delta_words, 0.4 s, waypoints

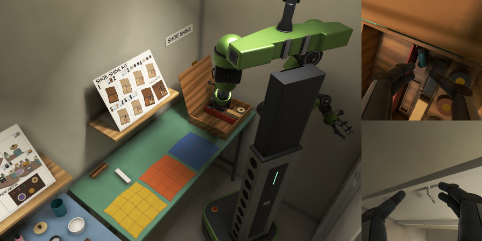R 957 1148 1208, 51 29 -81, -12 -91 -40, 66, tips 0 -42 145, 12 41 147, -12 41 146. L 250 1289 1720, -28 95 -12, 35 22 91, 26, tips 0 22 145, 12 -21 146, -12 -21 146. Base. Camera 2240, 0 66 75, 100 0 0

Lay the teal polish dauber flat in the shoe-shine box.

R right 0 tipaway 0t500499500i500500500m500500500 L left 11 down 43 near 5 ccw 1 tipleft 1 open 1t500499500i500500500m500501500 B500500500
